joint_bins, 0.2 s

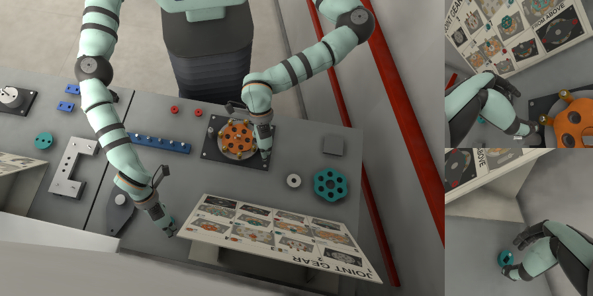R joints 78 34 -80 39 103 -44 12, 706 -196 31, 0 0 -100, 94 34 0, 37, tips 12 14 104, 20 64 106, 5 64 105. L joints 81 44 -81 101 72 -92 120, 543 99 75, 0 0 -100, -98 -19 0, 34, tips 12 -7 104, 13 -71 105, 5 -36 63. Torso joints 269. Base. Camera 851 -31 924, -36 2 -93, 13 99 -3

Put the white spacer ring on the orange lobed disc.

128 128 128 128 128 128 128 117 128 128 128 128 128 128 128 128 128 123 135 131 104 121 156 93 105 128 128 128 128 128 128 128 128 128 128 128 128 128
